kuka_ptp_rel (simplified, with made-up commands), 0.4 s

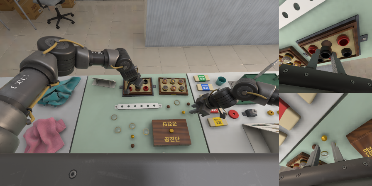R joints 51 59 -81 110 -50 -20 66, 430 -309 50, 18 30 -94, -86 50 -1, 33. L joints 78 5 -112 74 -47 -16 121, 591 11 62, 28 -20 -94, 58 81 0, 34. Torso joints 841. Base. Head 0 58. Camera 119 0 722, 53 0 -85, 0 -100 0

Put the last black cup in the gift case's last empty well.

R: PTP_REL {A1 -3.12, A2 -1.00, A3 -0.52, A4 -3.93, A5 4.04, A6 0.12, A7 -4.42}
L: PTP_REL {A1 -2.88, A2 -0.86, A3 -0.82, A4 -3.81, A5 2.53, A6 -0.05, A7 -2.80}
L: GRIP(31.0)
